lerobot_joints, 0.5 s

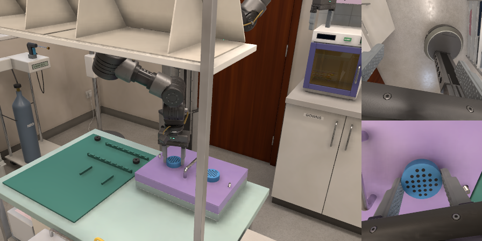R joints 81 56 -108 110 -67 -13 8, 425 -384 87, 0 0 -100, -72 -70 0, 57. L joints -11 140 26 114 -72 47 139, 398 412 511, 0 0 -100, 0 -100 0, 110. Torso joints 926. Base. Camera 1314 -957 760, -75 50 -43, 55 83 1
{"right_j1.pos": 81.2, "right_j2.pos": 56.3, "right_j3.pos": -108.5, "right_j4.pos": 110.3, "right_j5.pos": -67.2, "right_j6.pos": -13.4, "right_j7.pos": 8.1, "right_grip.pos": 51, "left_j1.pos": -11.4, "left_j2.pos": 140.1, "left_j3.pos": 26.4, "left_j4.pos": 113.8, "left_j5.pos": -72.2, "left_j6.pos": 46.8, "left_j7.pos": 138.9, "left_grip.pos": 100, "t1.pos": 925.5, "forward.pos": 0.0, "left.pos": 0.0, "turn_left.pos": 0.0}

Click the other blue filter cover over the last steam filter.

{"right_j1.pos": 79.4, "right_j2.pos": 55.7, "right_j3.pos": -108.7, "right_j4.pos": 107.9, "right_j5.pos": -65.4, "right_j6.pos": -13.7, "right_j7.pos": 6.1, "right_grip.pos": 43, "left_j1.pos": -12.1, "left_j2.pos": 140.6, "left_j3.pos": 26.6, "left_j4.pos": 113.1, "left_j5.pos": -72.0, "left_j6.pos": 47.0, "left_j7.pos": 139.0, "left_grip.pos": 100, "t1.pos": 924.7, "forward.pos": 0.1, "left.pos": -0.1, "turn_left.pos": 0.0}
